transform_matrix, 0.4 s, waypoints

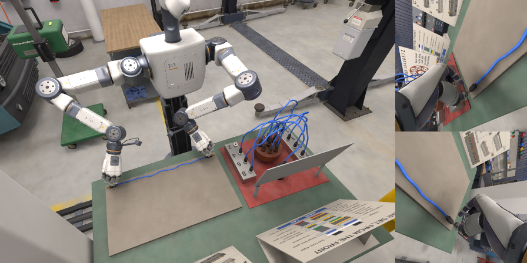R 385 -471 63, -4 -49 -87, 100 -9 0, 8, tips 15 30 124, 16 64 126, 6 44 74, -10 40 66, -22 39 60. L 427 -5 62, 5 50 -87, -100 9 -1, 9, tips 15 -30 124, 15 -64 125, 6 -44 74, -10 -41 66, -21 -39 60. Base. Camera 1010 -290 902, -63 26 -73, 41 91 -4
right matrix: 0.076 0.996 -0.040 0.385 0.866 -0.086 -0.493 -0.471 -0.494 0.003 -0.869 0.063; gripper: 0.008; thumb: 0.015 0.030 0.124; index: 0.016 0.064 0.126; middle: 0.006 0.044 0.074; ring: -0.010 0.040 0.066; little: -0.022 0.039 0.060
left matrix: -0.075 -0.996 0.051 0.427 -0.862 0.091 0.499 -0.005 -0.502 -0.006 -0.865 0.062; gripper: 0.009; thumb: 0.015 -0.030 0.124; index: 0.015 -0.064 0.125; middle: 0.006 -0.044 0.074; ring: -0.010 -0.041 0.066; little: -0.021 -0.039 0.060
base: 0.000 0.000 0.000

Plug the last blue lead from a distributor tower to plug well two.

right matrix: 0.085 0.996 -0.039 0.384 0.862 -0.093 -0.497 -0.470 -0.499 0.009 -0.867 0.026; gripper: 0.011; thumb: 0.015 0.028 0.124; index: 0.015 0.066 0.126; middle: 0.007 0.044 0.074; little: -0.021 0.039 0.060
left matrix: -0.079 -0.996 0.044 0.427 -0.862 0.091 0.499 -0.007 -0.501 0.002 -0.865 0.026; gripper: 0.011; thumb: 0.015 -0.029 0.124; index: 0.015 -0.065 0.125; middle: 0.006 -0.043 0.074
